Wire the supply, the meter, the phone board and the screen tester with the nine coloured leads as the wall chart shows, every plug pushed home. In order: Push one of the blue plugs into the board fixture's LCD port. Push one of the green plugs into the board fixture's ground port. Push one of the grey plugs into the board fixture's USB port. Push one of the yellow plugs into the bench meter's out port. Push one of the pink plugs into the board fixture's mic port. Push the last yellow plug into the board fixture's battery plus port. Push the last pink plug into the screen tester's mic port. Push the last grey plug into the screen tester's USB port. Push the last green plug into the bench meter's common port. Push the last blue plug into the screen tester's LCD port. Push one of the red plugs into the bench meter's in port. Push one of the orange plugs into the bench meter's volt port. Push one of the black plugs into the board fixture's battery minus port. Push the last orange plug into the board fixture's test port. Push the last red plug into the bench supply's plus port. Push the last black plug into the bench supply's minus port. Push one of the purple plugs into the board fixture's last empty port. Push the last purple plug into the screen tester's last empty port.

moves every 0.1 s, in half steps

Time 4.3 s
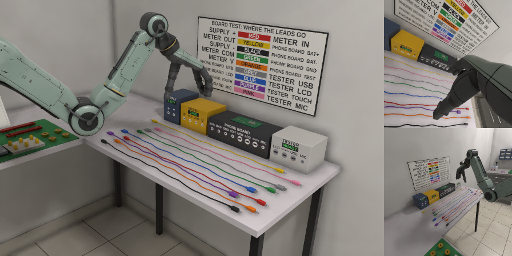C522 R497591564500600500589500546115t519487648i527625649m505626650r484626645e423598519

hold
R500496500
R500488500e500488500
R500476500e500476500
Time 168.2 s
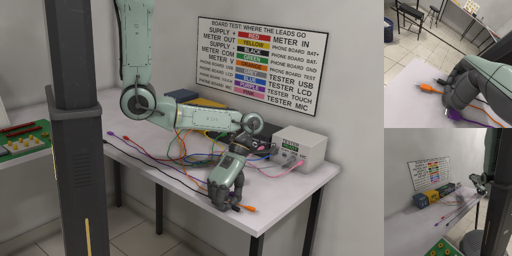C522 R532659494508600496427503432000t522543629i525564631m508552589r487548580e464581512

R502498499t501508496i502492496
R502490499m500500496r500500496
R504478500499494498500m500500496r500500497
R507468501499486498500t500504498i500496498m500500496r500500497
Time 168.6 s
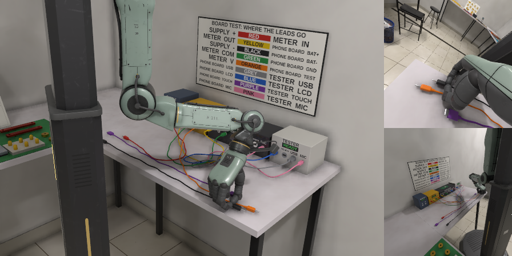C522 R533657494509600496428503431000t523544628i526562631m508552583r487549575e463581512

R511458506499478498500m500500497r500501497
R515452515499470498500
R516448536498462496500
R515446559498456495500
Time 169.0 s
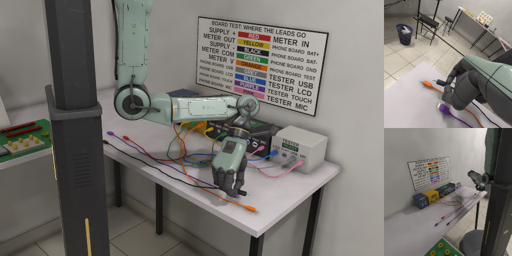C522 R536646498511599497445504416000t522543629i526563631m508552581r487549572e459581510

R513458578500454496500m500500501r500500501
R511472589502456495500
R504484592500458496500
R496490594500460496500
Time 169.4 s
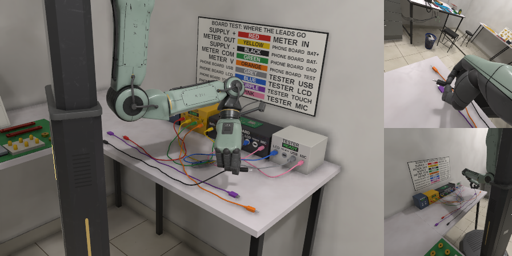C522 R538639517516599500476504403000t522544629i526563631m508552581r487549573e458581506

R490494594502464495500
R485496594503464497500
R482498596503464497500
R479498599502466495500
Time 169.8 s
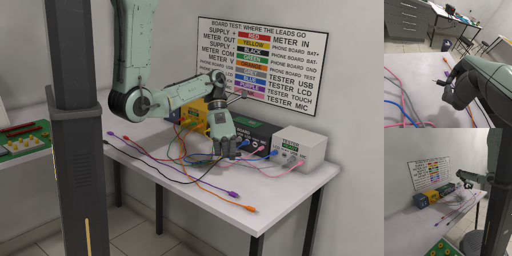C522 R535637538519598505504504400000t522544629i526563631m508552581r487550573e461581503

R475500601502466495500
R473500606503466497500
R470502610503468497500
R471506612503468497500
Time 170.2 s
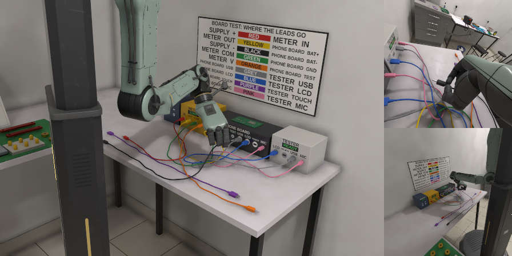C522 R529637561521597510529503404000t522544629i526563631m508552581r487550573e466581507

R473512611501468497500
R475518610501470497500
R475522605501472497500
R478526593501476497500
